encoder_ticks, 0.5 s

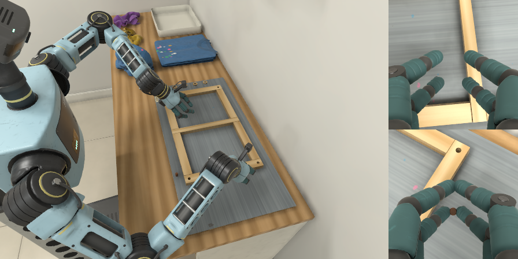R joints 34 31 -24 98 -136 77 -89, 612 -192 86, 55 29 -78, 45 -89 -1, 0, tips 19 -4 131, 19 8 131, -19 11 132, -19 -11 132. L joints 103 50 -116 124 -133 59 -10, 522 139 99, 63 -11 -77, -17 -99 0, 23, tips 19 19 132, 19 -19 131, -19 -19 131, -19 19 131. Torso joints 622. Base. Camera 300 -558 798, 23 63 -75, 94 -33 1
2437,2402,1777,3159,496,2923,1033,0,19,-4,131,19,8,131,-19,11,132,-19,-11,132,3220,2617,731,3455,530,2719,1935,23,19,19,132,19,-19,131,-19,-19,131,-19,19,131,622,0,0,2048

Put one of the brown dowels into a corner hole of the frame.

2610,2234,1694,2824,382,2814,1053,0,19,-2,130,19,4,129,-19,4,129,-19,-5,129,3220,2618,732,3457,530,2719,1936,23,19,19,132,19,-19,131,-19,-19,131,-19,19,131,622,0,0,2048
